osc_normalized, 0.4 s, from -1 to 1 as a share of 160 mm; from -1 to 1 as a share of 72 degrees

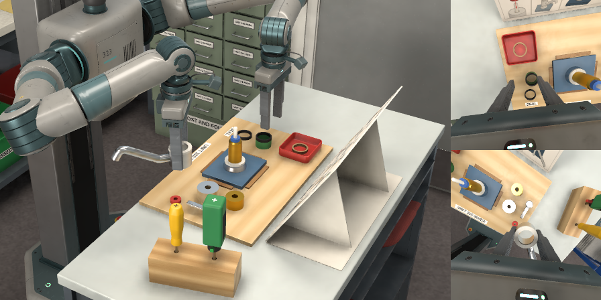R 536 -312 180, 2 1 -100, 39 -92 0, 53. L 573 84 92, 1 0 -100, 1 -100 0, 63. Camera 1344 -1508 1150, -42 72 -55, 86 51 1

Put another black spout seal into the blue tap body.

[0.000, 0.000, 0.000, 0.000, 0.000, 0.000, 0.32, -0.323, -0.026, -0.069, -0.002, 0.002, 0.000, 0.01]
